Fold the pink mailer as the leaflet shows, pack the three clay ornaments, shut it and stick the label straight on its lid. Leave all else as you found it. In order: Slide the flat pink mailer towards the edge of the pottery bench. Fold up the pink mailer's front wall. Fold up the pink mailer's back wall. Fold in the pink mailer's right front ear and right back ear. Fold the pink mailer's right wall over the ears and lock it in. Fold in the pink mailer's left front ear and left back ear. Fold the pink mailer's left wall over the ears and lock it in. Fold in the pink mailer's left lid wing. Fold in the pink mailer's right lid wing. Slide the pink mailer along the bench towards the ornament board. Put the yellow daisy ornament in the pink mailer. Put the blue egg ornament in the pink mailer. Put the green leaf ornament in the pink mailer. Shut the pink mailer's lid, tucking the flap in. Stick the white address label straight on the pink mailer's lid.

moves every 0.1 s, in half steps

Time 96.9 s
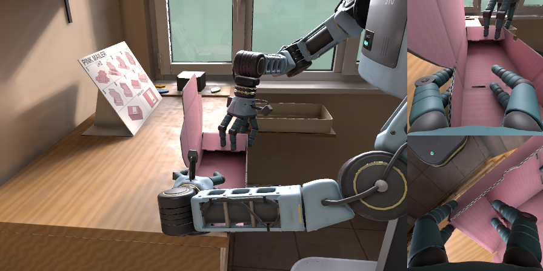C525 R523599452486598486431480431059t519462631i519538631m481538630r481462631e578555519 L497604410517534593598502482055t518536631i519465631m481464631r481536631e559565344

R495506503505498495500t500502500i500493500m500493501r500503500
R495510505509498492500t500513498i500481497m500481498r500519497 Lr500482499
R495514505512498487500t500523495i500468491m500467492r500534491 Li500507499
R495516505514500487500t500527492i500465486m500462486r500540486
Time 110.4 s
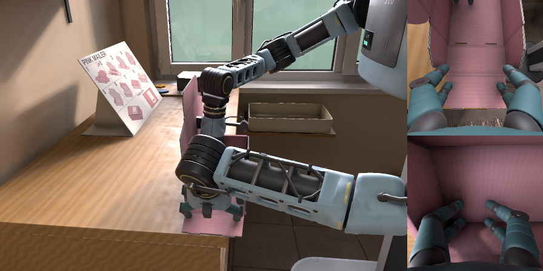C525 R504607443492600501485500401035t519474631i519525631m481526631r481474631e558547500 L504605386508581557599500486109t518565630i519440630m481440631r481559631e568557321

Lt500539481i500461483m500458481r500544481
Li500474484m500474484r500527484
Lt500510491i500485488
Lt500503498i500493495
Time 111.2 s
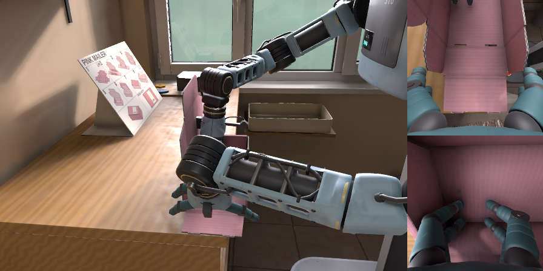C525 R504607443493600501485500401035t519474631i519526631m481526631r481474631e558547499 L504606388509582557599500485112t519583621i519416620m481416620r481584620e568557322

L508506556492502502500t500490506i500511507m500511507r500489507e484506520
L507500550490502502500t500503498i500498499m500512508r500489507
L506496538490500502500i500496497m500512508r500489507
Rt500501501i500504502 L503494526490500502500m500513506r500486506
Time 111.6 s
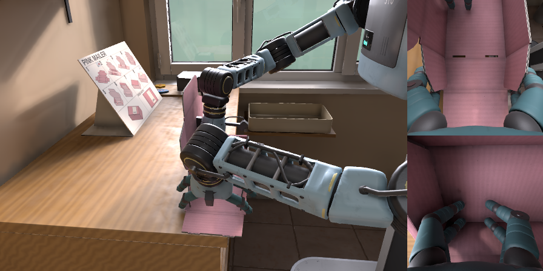C525 R504607443492600501485500401035t517474631i519525631m481526631r481474631e558547500 L505606395508584553599501484112t519584620i519416620m481429628r481572628e565558325

L502492518490500500500t500503498m500513504r500487504
L501492514490500500500t500499501m500502501r500498501
Ri500505501 L500492510492500500500t500490506i500514508m500515505r500486505
L499492506492500502500t500480510i500529513m500531506r500470506
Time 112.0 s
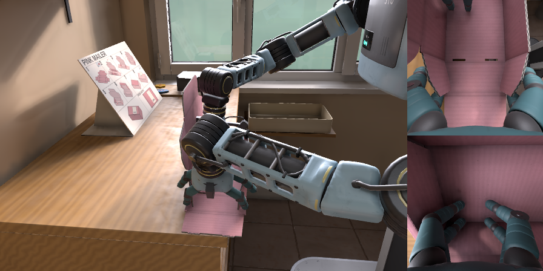C525 R504607443492600501486500401034t518475631i519526631m481526631r481474631e558547500 L506605396508587549599500484112t519579623i519421623m481439632r481563632e564558326

Rt501501500 L501494504492500502500t500474510i500539513m500544503r500457504
Rt501500500 L500492502492500502500t500480507i500534509m500537501r500463502
L500492500492500502500t500467507i500547505m500539488r500460489
L500492500492500502500t500462501i500552493m500538479r500462481
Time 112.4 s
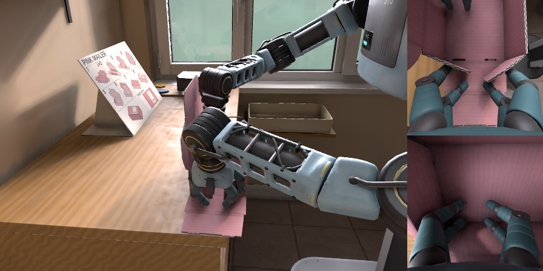C525 R504607443492600501486500401035t519475631i519526631m481526631r481474631e558547500 L506604396507589545599500484073t518550634i519460635m481485631r481517632e563557326

Rt500500501i500504502 L500492502490500502500t500460495i500546488r500470481
L499494504490500500500t500468489i500533483m500509492r500489491
L499496504490500500500t500489495i500507495m500494502r500503501
L501496506490500500500t500506501i500487504m500485506r500513505
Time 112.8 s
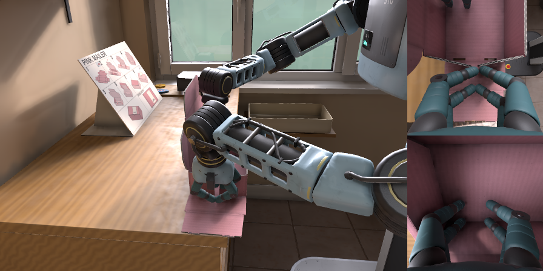C525 R504607443492600501486500401035t519475631i519526631m481526631r481474631e558547500 L506603396506591541599500484002t518515626i519497622m481493624r481508625e562557327

Rt500499501 L501496506490500502500t500518505i500473509m500476507r500522506
L502498508490500502500t500518504i500472507m500476505r500524505
L501498512488500503500t500512502m500482503
Ri500504502 L502498520488500503500
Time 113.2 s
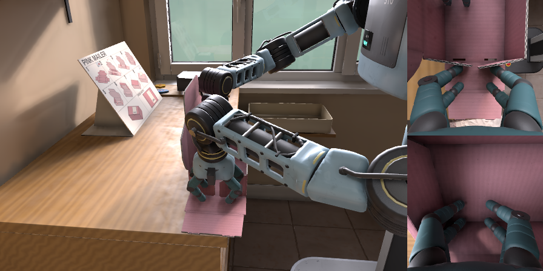C525 R504607443492600501486500401035t519474631i519526631m481526631r481474631e558547500 L506602397505593535599500484048t518534631i519470630m481469631r481531631e560557328

L504498528488500503500
Ri500504502 L506498536488500501500t500502500i500496500m500497500r500503500
Rt500499501 L508498545488500501500t500503500i500496500m500497500r500503500
L507498552488500501500i500496501r500503500
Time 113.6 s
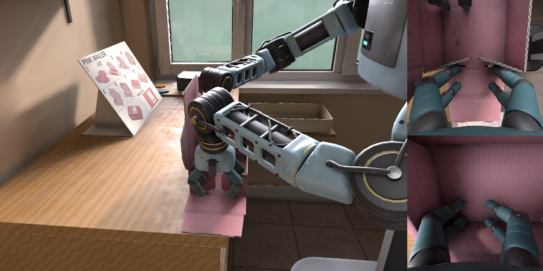C525 R504607443492600501486500401035t519474631i519526631m481526631r481474631e558547500 L507602402505595529599500484054t518536631i519466630m481465631r481534631e558557331

L510498557490500502500i500496501m500497500r500503500
L508498549492500502500t500502500
L505498534r500502500
L502500520i500498500
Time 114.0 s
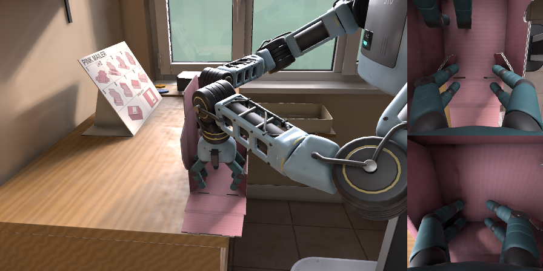C525 R504607443492600501486500401035t519474631i519526631m481526631r481474631e558547500 L508602409504597525599500484057t518537631i519464631m481463631r481537631e555558337

Lm500499500
hold
hold
Rt500498501 L499500496502500500500r500501500
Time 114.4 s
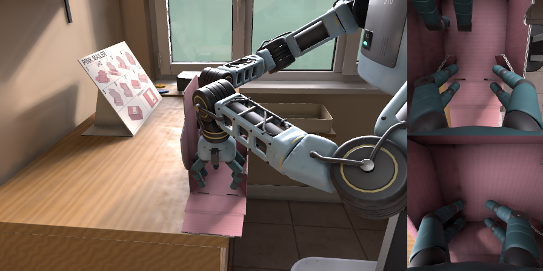C525 R504607443492600501486500401035t519474631i519526631m481526631r481474631e558547500 L508602409504597525599500484058t518537631i519463631m481463631r481537631e555558338

L496496472514500497500t501502500i500498500m500499500
L490490443528500496500t500503500i500496500m500497500r500503500
L486486417540500494500t500505500i500494500m500495500r500505500
L485484411543500493500t500505500i500494500m500495500r500505500
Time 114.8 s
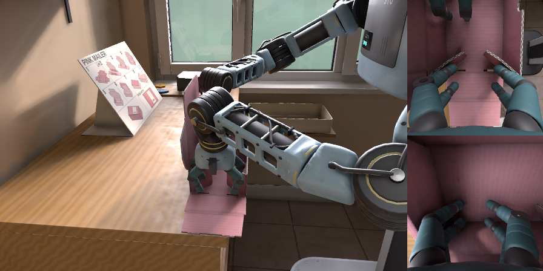C525 R504607443492600501486500401035t519474631i519526631m481526631r481474631e558547500 L507600401506592539599500484065t518541631i519460631m481460631r481540631e559558331

L487488431534500495500
L492492461
hold
hold
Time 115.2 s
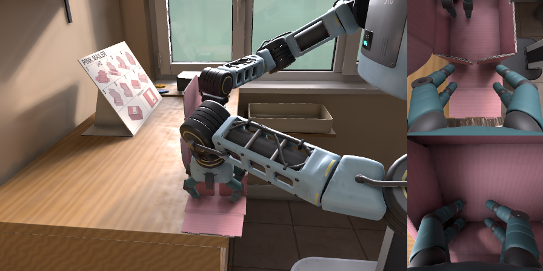C525 R504607443492600501486500401035t519474631i519526631m481526631r481474631e558547500 L505599395508587549599500484070t518543631i519457631m481457631r481542631e563556324

hold
Ri500505501
hold
L502498498503504503500t500494500i500506500m500506500r500493500
L511490475515524521500t500488500i500512500m500512500r500487500
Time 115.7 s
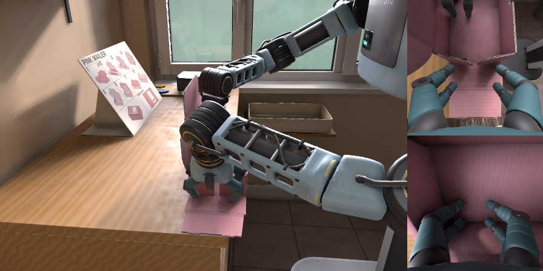C525 R504607443492600501486500401035t519474631i519526631m481526631r481474631e558547500 L505599395508587549599501484069t518542631i519458631m481458631r481542631e564556324

L522480450528548543500t500488500m500512500
Rt499497501 L532478428536568564500t500493500i500507500m500507500r500494500
L537482416541576575500t500493499i500511498m500511498r500489499
Ri500505502 L539490414538578582500t500497500i500504500m500504500r500497500
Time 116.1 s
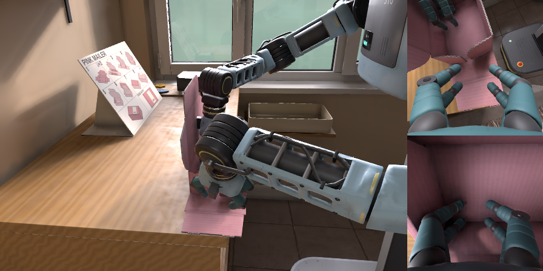C525 R504607443492600501486500401035t518474631i519526631m481526631r481474631e558547499 L509596386502579562586531459045t518530631i519469631m481469631r481530631e574553313

L539500416534574583500t500491498i500513497m500513497r500487497
L540508418530568582500t500500501i500501500m500500501r500500501
Rt500498502 L539518422525564577500i500498501m500498501r500502501
L535528425520558575500t500503501i500495501
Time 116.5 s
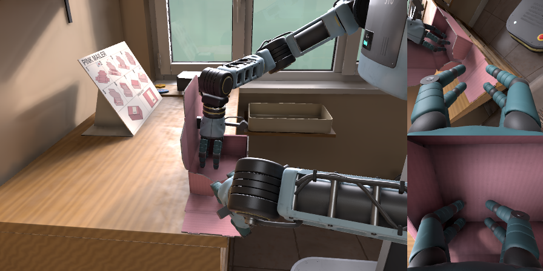C525 R504607443492600501485500401035t518474631i519526631m481526631r481474631e558547500 L516596373496566575545568442036t518527631i519475630m481475631r481525631e588548306

L532540430515554572500
Rt500497501 L530552438513544559500
L526564449511532543500
L517572466
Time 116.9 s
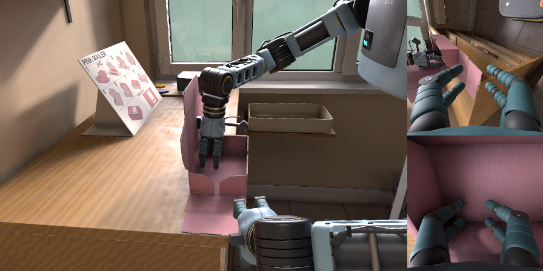C525 R504607443492600501485500401035t518474631i519526631m481526631r481474631e558547500 L520602363495558582504582443040t518528631i519472631m481472631r481528631e595551307

L506576478506510507500
L494578491503504497500
L486576501503502493500
L487560515
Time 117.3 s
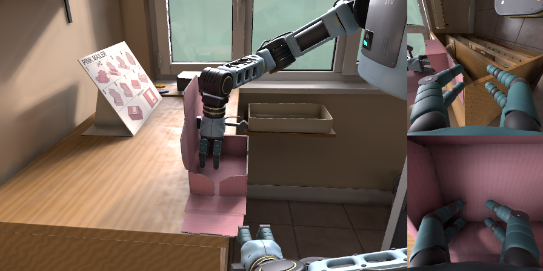C525 R504607443492600501485500401035t519474631i519526631m481526631r481474631e558547500 L521614360497554584500584446040t518528631i519472631m481472631r481528631e593557312

Ri500506501 L491542524
L495524532
L497516533
L497510525
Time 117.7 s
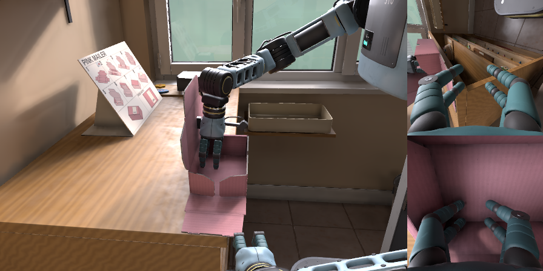C525 R504607443492600501486500401035t519474631i519526631m481526631r481474631e558547499 L519620364498554584501584446040t518528631i519472631m481472631r481528631e590560315

hold
L500502508
hold
Ri500506502
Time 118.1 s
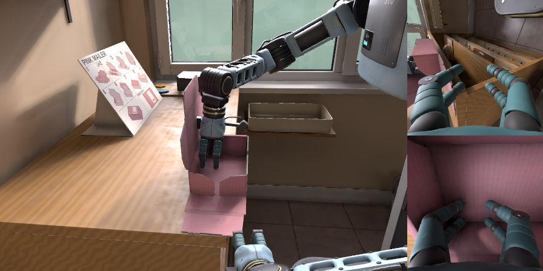C525 R504607443492600502486500401035t519474631i519526631m481526631r481474631e558547499 L519620366498555584501584445040t518528631i519472631m481472631r481528631e590560316

hold
Rt500496501
hold
L500492502t500510500i500490500m500488499r500510500
L501476504m500486499
Rt500497501i500507502 L501458506m500485499r500509500
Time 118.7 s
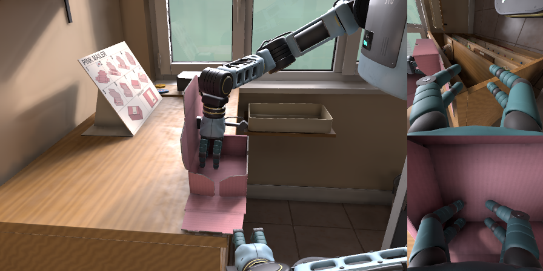C525 R504607443492600501486500401035t519474631i519525631m481526631r481474631e558547500 L519619365498555584501584445053t518534631i519466631m481467631r481533631e591560315

L501442514m500488499
L502432520m500491499
L504428528498504500500m500494500e506472472
L504426538498508500500m500497500e497472474
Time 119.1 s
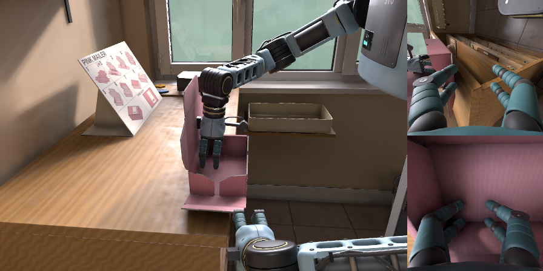C525 R504607443492600501486500401035t519474631i519526631m481526631r481474631e558547500 L520610368498555583501583445059t518537631i519462631m481457630r481537631e593557312

L505426550498512500500m500499501
Ri500508502 L503430561500518500500m500500501
L498436568500524500500m500501501
L491448572502530500500
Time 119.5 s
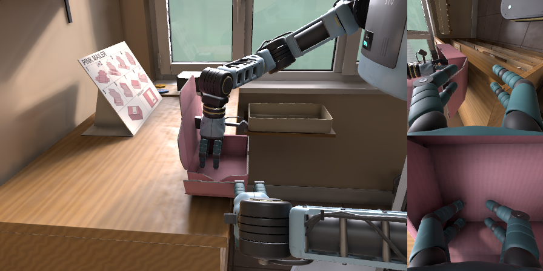C525 R504607443492600501486500401035t519474631i519526631m481526631r481474631e558547500 L520599376504556583496583444059t518538631i519462631m481458631r481538631e590554310

L481460574504532499500m500501500
L473468573504530499500
L467476575506524499500m500501500
L469480576506514499500
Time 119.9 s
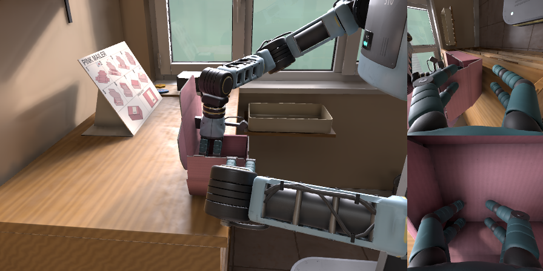C525 R504607443492600501486500401035t519474631i519526631m481526631r481474631e558547500 L517593387518554582488584447059t518538631i519462631m481461631r481538631e579557316

L477488576506504499500
L487496574506492499500
Rt500497502 L496506568506484499500
L500510559498482500500
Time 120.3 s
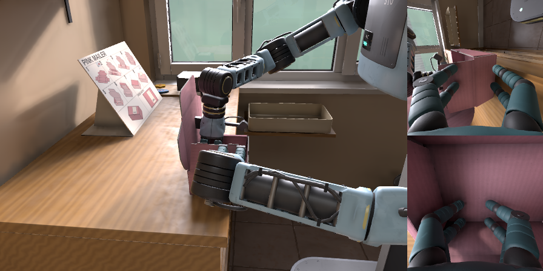C525 R504607443492600501486500401035t519474631i519526631m481526631r481474631e558547500 L515592398518551584489586450059t518538631i519462631m481462631r481538631e575561322

Ri500508502 L498514549486486503500m500500501
Ri500508502 L496512540480492504500
hold
L497506513490498502500
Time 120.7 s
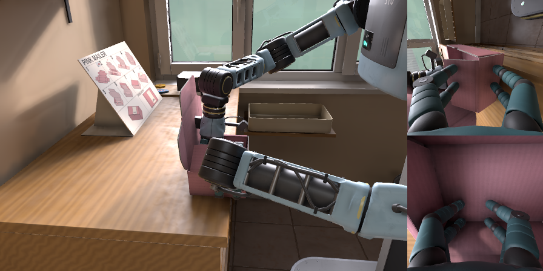C525 R504607443492600502486500401035t519474631i519526631m481526631r481474631e558547499 L514594404512557581491582444059t518538631i519462631m481462632r481538631e574562323

Rt500496501 L499502506
Ri500508502 Lm500500499
hold
hold
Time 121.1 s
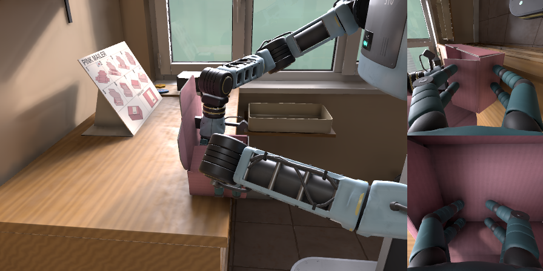C525 R504607443492600501486500401035t519474631i519526631m481526631r481474631e558547500 L514594405512558580490581443059t518538631i519462631m481462631r481538631e574562323

hold
L500504510480502502500t500488500i500512500m500512500r500488500
L501504516460504504500
L502508518444504508500t500488500i500512500m500512500r500488500
L501512516437502509500t500501500i500512500m500512500r500501500
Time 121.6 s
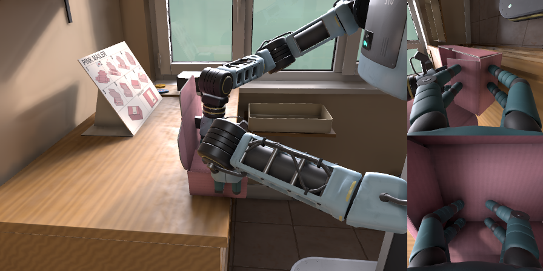C525 R504607443492600501486500401035t519474631i519526631m481526631r481474631e558547500 L514595406512570571488572431043t518529631i519470631m481469631r481530632e570560324

L501514514431500511500t500494499i500507499m500507499r500490498
Ri500509502 L501516514427500512500t500495498
Rt500496501 L500518508425500514500i500502499m500502499r500491498
L499518506427500514500m500502499
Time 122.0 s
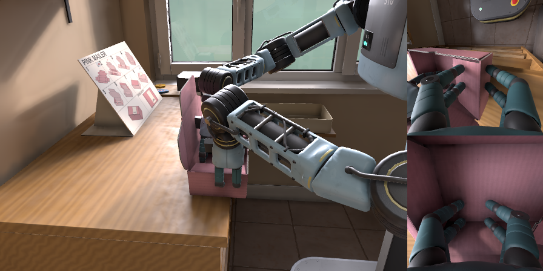C525 R504607443492600501486500401035t519474631i519526631m481526631r481474631e558547500 L515598407507591540484541410034t518525630i519475631m481474631r481525631e561558329

L499518504433500512500i500502499r500496499
L498518502441500511500m500502499
L498516500453500508500
L498514498467500507500
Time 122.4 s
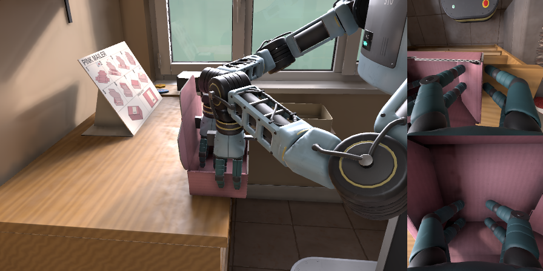C525 R504607443492600501486500401035t519474631i519526631m481526631r481474631e558547500 L514600406502600509483510402032t519523630i519476630m481476630r481522630e553557337

L498510498480500504500t500496500i500505499m500505499r500495499
Li500505500m500505500
Ri500509501 Lt500496500
Li500504500
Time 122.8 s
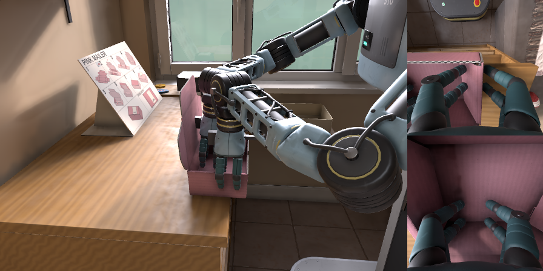C525 R504607443492600501486500401035t519474631i519526631m481526631r481474631e558547500 L514601406500600501483501401026t519520630i519478630m481479630r481519629e551556340

R500500500500500500500 L500500500
Rt500495501
Ri500508502 Lr500498500
Lt500499500i500504499m500503499r500496499
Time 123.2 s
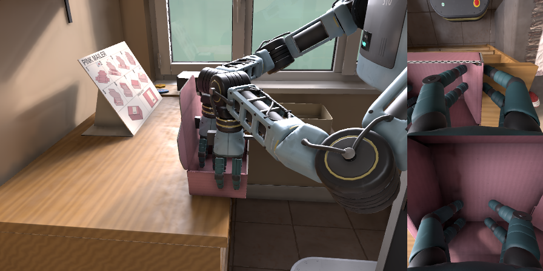C525 R503607443493600501486500401043t519472632i519531632m481526631r481474631e558547499 L514601406500600501483501401024t519519630i519479630m481479630r481519629e551556340

Ri500502501 Lt500495499i500508498m500508498r500492498
Ri500503500 Lt500494499i500509498m500509498r500491498
Rt500506498i500491497m500492498r500508498 Lt500493498i500510497m500509497r500489497
R502506502t500512497i500483495m500485496r500515496 Lt500494498i500510497m500509497r500489497
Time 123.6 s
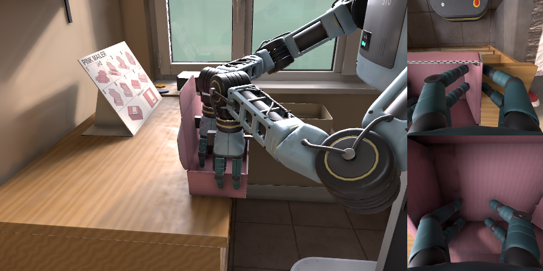C525 R504607443492600501486500401044t519471632i519531632m481525631r481475631e558547500 L514601406500600501483501401018t519516629i519483629m481483629r481516629e552556340

R504512501500500502500t500516495i500477493m500479493r500521493 L502502502t500495498i500509497m500508497r500490497
R506516499t500511497i500483495m500487496r500513496 L504502501t500498500i500505499m500504499r500494499
R508514498t500493502i500507502m500512503r500488503 Lt500500501i500501500m500501500r500498500
R506512499500500502500t500488504 Lt500502501i500499501m500498501r500500501
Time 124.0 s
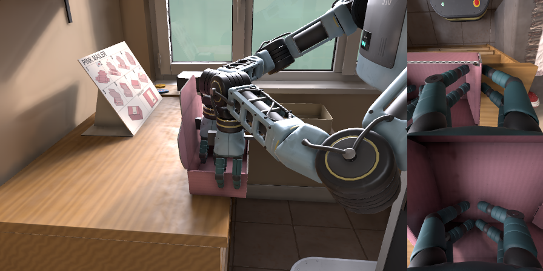C525 R504608443492600501486500401013t519484627i519513627m481510627r481490627e559547500 L514601406500600501483501401017t518516630i519483629m481484629r481516630e552556340

Rt500486504 Lt500502501i500497501m500496501r500501500
R500500502500500500500t500485505i500511504 L500500500t500502500r500501500
Rt500485504i500511503 Lr500501500
Rt500486504i500511503
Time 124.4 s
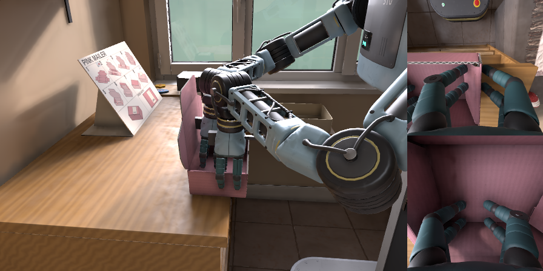C525 R504607442492600501486500401032t518476631i519524631m481525631r481475631e558547499 L514601406500600501483501401022t518518630i519480630m481480630r481517630e552556340

Rt500488502i500508501
Ri500506501
Rt500492501i500503501 Lt500503501i500500501m500499501r500504501
R503512503
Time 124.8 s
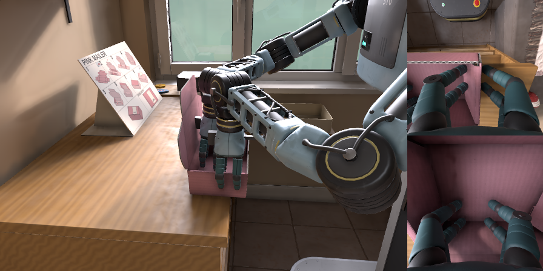C525 R504607442492600502486500401044t519470632i519530632m481526631r481474631e558547499 L514601406500600501483501401024t518519630i519479631m481479630r481518630e552556340

R503520505498500502500t500495500i500500501 L500502502498498500500i500500501r500503501
Rt500497500i500499500 L500504502m500500501
Ri500498500
R503520505500502502500t500499501 L500504502498500500500m500501501
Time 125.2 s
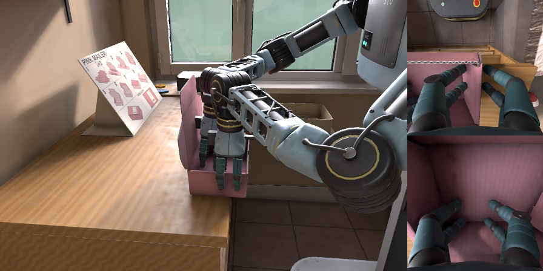C525 R504607442492600501486499401044t518470631i519531632m481526631r481474631e559547500 L514601406500600500484500401027t518521631i519478632m481478631r481521631e551556340

Ri500496500 L500502500
Rt500500501
Ri500494499 Li500502499
Rt501501500 Lt500496500m500503499r500495500
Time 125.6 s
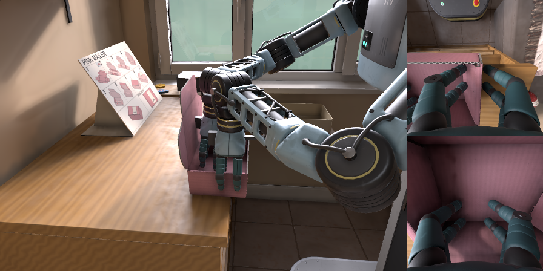C525 R504607443492600501485500401044t518470632i519531632m481526631r481474631e558547500 L514601406499600500483500401027t518521631i519478632m481478632r481521631e551556340

Rt501502500i500492499 L500508500t500495500
Rt501503500 L500516500i500501500m500502499r500495500
Ri500491499 L500520500t500495500r500495500
Rt501504501i500490499 L500520498t500498500r500499500
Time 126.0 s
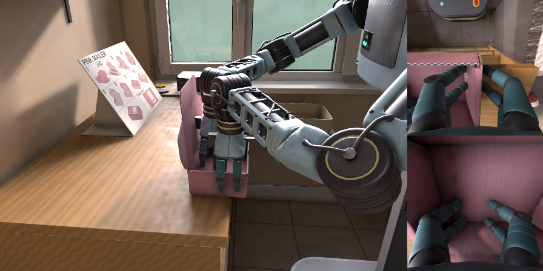C525 R504607443492600501485500401043t519471631i519530631m481526631r481474631e558547500 L514603406500600500483500401022t518516631i519478631m481479631r481517631e552557340

L500514498t500493497i500514495m500514495r500488495
Rt501505501i500491499 L499508496502500500500t500484492i500528488m500528487r500475487
R502520502498500502500 Lt500477487i500538479m500538478r500465478
L499502494504500499500t500478488i500535481m500536480
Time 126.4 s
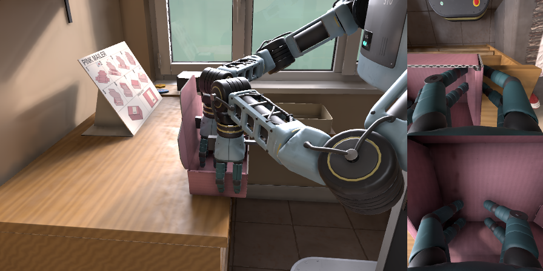C525 R504607443492600502486501401032t519473631i519521630m481526631r481474631e558547499 L514604406500600501484501401014t518513630i519483630m481484629r481514630e552557340

Rt500504500i500499500 L499502494t500479489i500532482m500532482
Ri500501501 L500496498504500499500i500522488m500522488r500471482
Ri500503501
R502518502i500505502 L500496498504500499500
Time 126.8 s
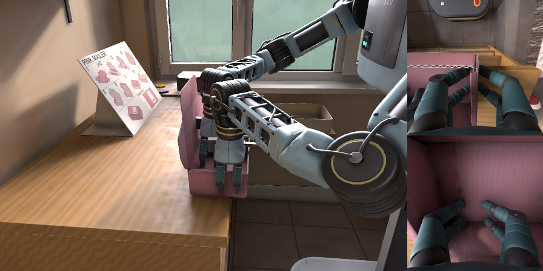C525 R504607443492600502486501401026t519477630i519519630m481526631r481474631e558547499 L514604405500600502484502401003t518509628i519490628m481490628r481509628e553557338

Rt499498502i500506502 L500496500i500523486m500524486
Ri500507502 L500496500504500499500
Rt499496502i500508502
Rt500495502i500510502 L500494500504500499500
